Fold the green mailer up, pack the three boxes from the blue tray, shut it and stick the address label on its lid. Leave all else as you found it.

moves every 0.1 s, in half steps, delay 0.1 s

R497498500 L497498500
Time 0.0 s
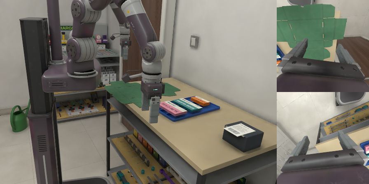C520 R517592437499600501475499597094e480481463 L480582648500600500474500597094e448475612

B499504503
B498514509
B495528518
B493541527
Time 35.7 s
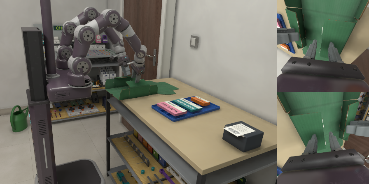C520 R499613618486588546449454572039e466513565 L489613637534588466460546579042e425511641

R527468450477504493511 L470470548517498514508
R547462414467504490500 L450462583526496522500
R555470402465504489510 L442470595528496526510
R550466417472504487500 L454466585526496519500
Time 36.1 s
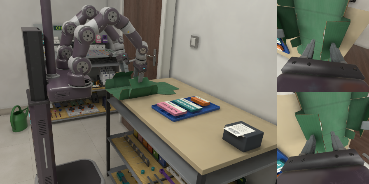C520 R508607603493596528448472581060e464508561 L480607651521596480453528584060e419506642

R539458439479502487500 L467458566522498511500
R529454451482502487500 L473454550519498508500
R518458463483496486510 L479458537520502507534
R488476487483468486500 L507476514522532505500
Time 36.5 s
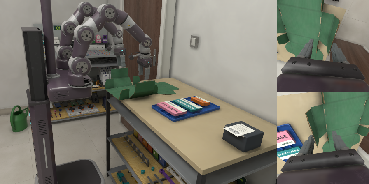C520 R515598593503599516446488583070e460504558 L474598663515599495451512587089e413502641

R456494512482438487500 L535494490525562505500
R436502529482424487500 L555502479526576504500
R425506536483422489522 L560504475524578502500
R418516543487426491500 L562516477517574504500
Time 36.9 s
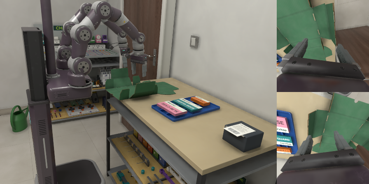C520 R503598598507600506411504546092e452502560 L485598659512599506501494600094e421504638

R413528549493430496500 L565532482510572506500
R414540555496430499500 L569546487505570507500
R412546557494430500500 L567554489503568505500
R414550555494432500500 L560558491505568507500
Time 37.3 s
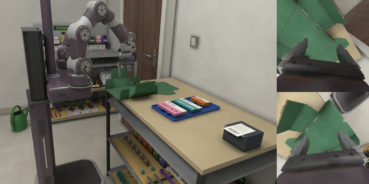C520 R484606609508600504401508494092e447503566 L499607656509599505552491585094e435515639

R419554549497436500500 L552558492505564507500
R433562535501450496500 L534562494502550504500
R451572521502468491500 L517566499499532504500
R458580512503476490500 L508568499496524505500
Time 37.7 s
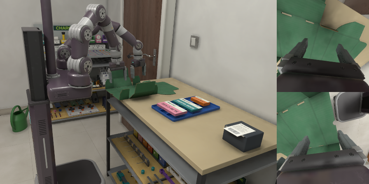C520 R470620617510599505410511457092e444508575 L507621655505600504580494559094e446527640

R465580510505480491500 L506566500496520505500
R476552506504488495500 L500542500499512502500
L497514500
hold
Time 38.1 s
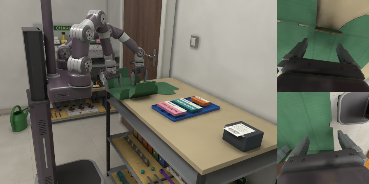C520 R465631618514599508416516449092e443514581 L508630655503600502586497551094e450534641

L498496499
hold
hold
R506520500501500498500 L501520498
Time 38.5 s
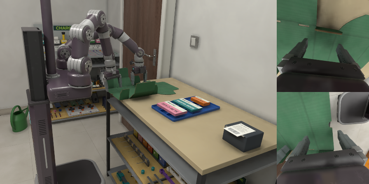C520 R465631618513599508415516449092e444514581 L508630655503600502586496551094e450534641

R512536502503500497500 L501538496
R512534505503500497500 L500540497
R510524506503500497500 L498528499
R513512506503500497500 L497518500500500500500
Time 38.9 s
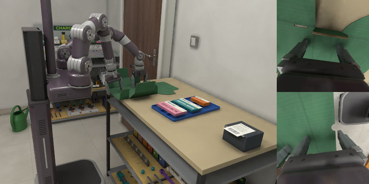C520 R468638619515598510416518449092e446519584 L509636655503600502586497551094e452538642

R515502507501500498496
R509492505499500502500
R503482503496500505487
R499472502495500509500
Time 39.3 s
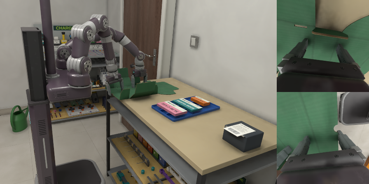C520 R469637619514599508416516449078e447518585 L509636655502600501586498551093e452539642

R497464503497502510480
R500458503502502513500
R506454508510500516478
R512456510513500516500
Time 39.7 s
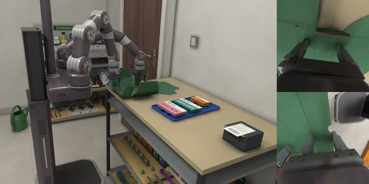C520 R468629619503600508414507449038e449513582 L509636655503600501586497551092e452539642

R520460514515500513484
R527472515514500514500
R531486519512500513495
R522496514508500509500
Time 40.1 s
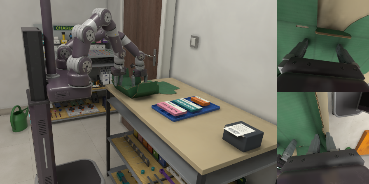C520 R473624622492598517414502449018e453512578 L509636655503600501586497551092e452539642

R510504506502498507481
R503504503
hold
hold
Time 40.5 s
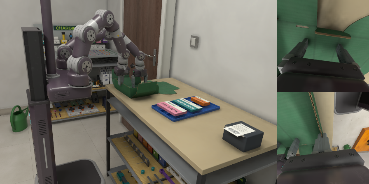C520 R475624624490598519415501448003e455513578 L509637655502600501586498551093e452539642

hold
R495510496
R495514496
hold
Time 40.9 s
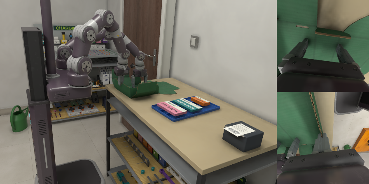C520 R475624624490598519415502447003e455513578 L509636655502600501586497551092e452539642

hold
L495482522495498496500
L491452545488496492500
L482446558487498491500
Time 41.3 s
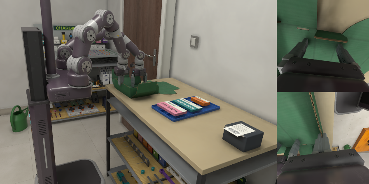C520 R475624624490598519415501447002e455513578 L508632660505600497585498553094e450536646

L465466554487500497500
L467484530490500499500
L477494502
L482498490
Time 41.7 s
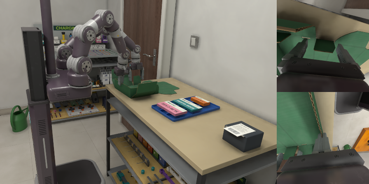C520 R475624624490598519415502447002e455513578 L502628666507599490585500553094e445531651

L482494487502500501500
L481488489
L476484485500500503500
L472478481502500504500
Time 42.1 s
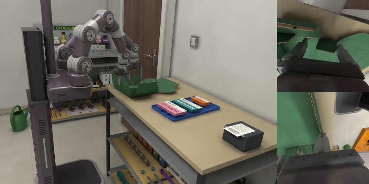C520 R475624624490598519415501447002e455513578 L499625665507599491585498553094e442527650

L467476477505500507500
L460478473505500510500
L453484468504500511500
L450490466502500513500
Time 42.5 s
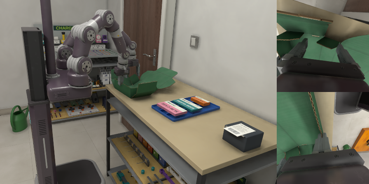C520 R475624624489598519415501447002e455513578 L493619660505600496585498553094e437519645

L449498464500502516500
L451506468499502517500
L452514470496500517500
L457520474494500516500
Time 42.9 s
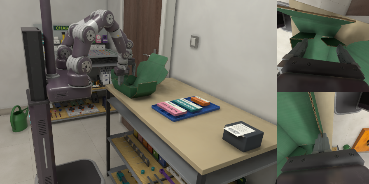C520 R475624623490598519415501447002e455513578 L484617654499600498585502553094e434515641

L466526479497500513496
L481528489500500506500
L494524498501500498493
L500522503501500496500
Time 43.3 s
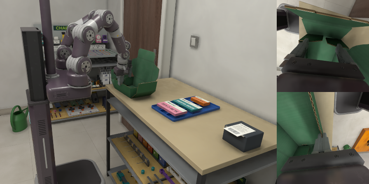C520 R475624623490598519415502447003e455513578 L479619651498600499585502553081e432514639

R498512499497504503519 L505520504503500497497
R503508500
R512492505499500502514
R512454505
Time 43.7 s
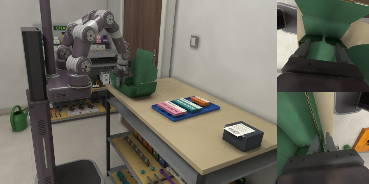C520 R476624623489598518415500447030e456513579 L480620652500600501585499553077e432514639

R508424499499506502510
R520422483496534502500
R537436463492564503500
R550448451489580504500
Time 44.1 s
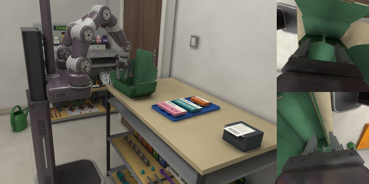C520 R480609620493598518405498469040e452506571 L480620652500600501585499553077e432514639

R557456446490582505500
R561466447495576506500
R560476451500570506500
R561480453503570505500
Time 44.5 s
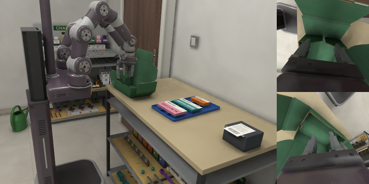C520 R492601609498598517403494525040e452502563 L480620652500600501585500553077e432514639

R561482453503570505500
R561486453503568505500
R558490450503564505500
R556498437503546508500
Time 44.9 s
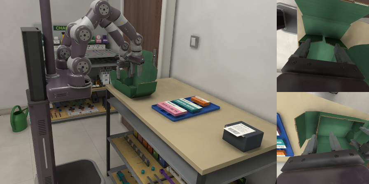C520 R505598598503598520428489568040e455501558 L480620652500600501585499553077e432514639

R554506425507526511500
R554510418508516512500
R553512416508514512500
R548512425508514512500
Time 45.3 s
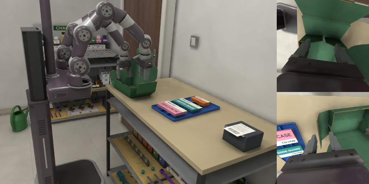C520 R517599581498597526441478578040e463504552 L480620652500600501585499553077e432514639

R539518439507512511500
R522536461506508508500
R509556484506502505500
R500574494506500505500
